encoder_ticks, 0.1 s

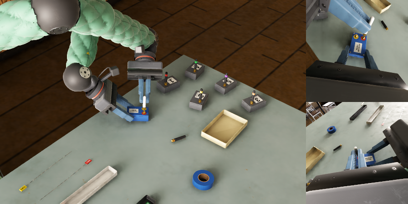R joints 119 7 -137 92 -82 107 -25, 800 -132 875, 0 -88 -48, -100 0 0, 7. L joints 105 13 -113 112 44 -79 111, 754 -134 819, 77 -1 -64, -1 -100 0, 44. Torso joints 483. Camera 749 -1383 1879, 5 77 -63, 100 -2 5
3404,2129,487,3090,1114,3270,1769,7,3237,2194,762,3328,2554,1149,3316,44,483

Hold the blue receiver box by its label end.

3403,2130,487,3091,1113,3269,1770,0,3237,2194,762,3327,2554,1150,3315,34,483
